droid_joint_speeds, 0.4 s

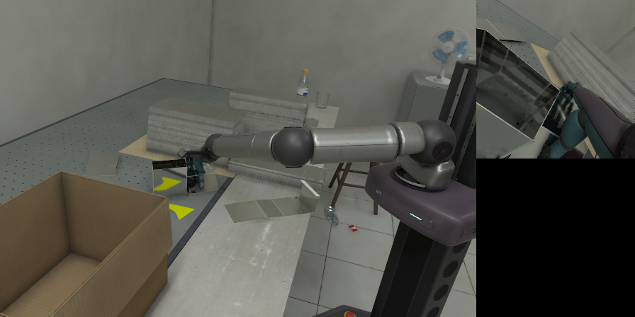R joints 20 94 -68 63 61 22 28, 442 -595 23, -1 -20 -98, -5 -98 20, 96, tips 15 -32 109, 21 126 110, 4 124 113, -13 125 110, -29 118 91. Torso joints 688. Camera 918 551 679, -45 -79 -42, -89 46 8

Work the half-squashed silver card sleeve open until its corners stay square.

[-0.05, 0.01, -0.02, 0.05, 0.00, -0.04, 0.02, 0.00, 0.001, -0.003, -0.001, 0.000, 0.000, 0.000, 0.000, 0.000, 0.000, -0.001, -0.003, 0.001, 0.000, 0.000, 0.000, 0.000]
